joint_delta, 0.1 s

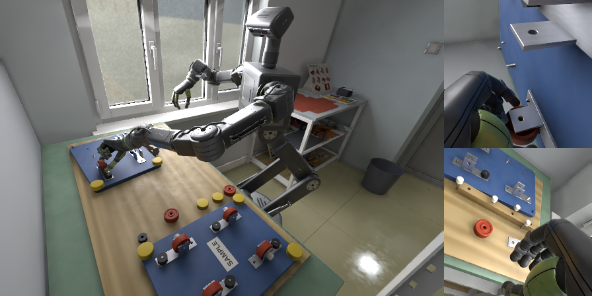R joints 56 58 -46 136 60 -87 47, 398 -180 174, -1 1 -100, 94 34 0, 27, tips 15 26 125, 21 67 125, 4 68 125, -12 68 122, -28 70 109. L joints 72 32 -91 75 21 -38 7, 700 182 56, 63 46 -63, -59 81 0, 36, tips 15 -11 124, 15 -82 125, 6 -43 74, -10 -41 65, -22 -40 58. Torso joints 342. Base. Camera 364 882 565, -16 -84 -52, -99 14 8

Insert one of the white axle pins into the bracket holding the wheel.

R500500500500500500500499t500500500i500499500m500499500r500500500l500500500 L506504502516505487498501t500500500i500500500m500500499r500501501l500500501 B500500500
